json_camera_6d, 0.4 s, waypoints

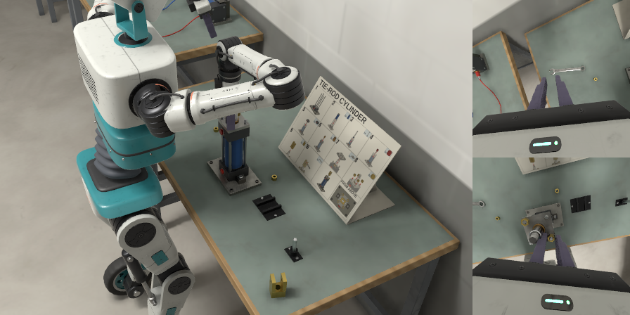R -19 -106 1708, -1 76 65, 12 65 -75, 23. L -89 -462 2028, 24 56 79, 28 74 -61, 23. Base. Camera 1278, 1 -76 -65
{"right": {"position": [-0.019, -0.106, 1.708], "rotation": [0.993, -0.074, 0.095, 0.121, 0.648, -0.752], "gripper": 0.023}, "left": {"position": [-0.089, -0.462, 2.028], "rotation": [0.930, -0.367, -0.022, 0.278, 0.741, -0.612], "gripper": 0.023}, "base": [0.000, 0.000, 0.000]}

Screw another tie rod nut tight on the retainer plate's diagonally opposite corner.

{"right": {"position": [-0.019, -0.106, 1.709], "rotation": [0.489, -0.565, 0.664, 0.872, 0.325, -0.366], "gripper": 0.023}, "left": {"position": [-0.090, -0.461, 2.028], "rotation": [0.930, -0.368, -0.022, 0.278, 0.740, -0.612], "gripper": 0.023}, "base": [0.000, 0.000, 0.000]}
